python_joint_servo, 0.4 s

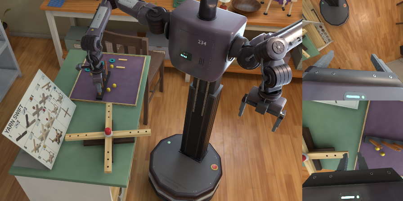R joints 72 100 -92 120 -70 -7 -23, 295 -438 983, 0 0 -100, -75 -66 0, 27. L joints 15 140 3 124 -74 51 126, 330 359 1291, 0 0 -100, 0 100 0, 110. Torso joints 853. Base. Camera 1098 418 2084, -58 -38 -72, -56 83 1
right.servo_j([1.250, 1.751, -1.611, 2.094, -1.229, -0.126, -0.402])
right.gripper.move(0.027)
left.servo_j([0.265, 2.439, 0.058, 2.168, -1.298, 0.892, 2.202])
left.gripper.move(0.110)
torso.move(0.853)
base.move(0.000, 0.000, 0.000)

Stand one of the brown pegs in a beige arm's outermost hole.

right.servo_j([1.278, 1.958, -1.667, 2.060, -1.190, -0.068, -0.861])
left.servo_j([0.260, 2.438, 0.059, 2.167, -1.295, 0.890, 2.204])
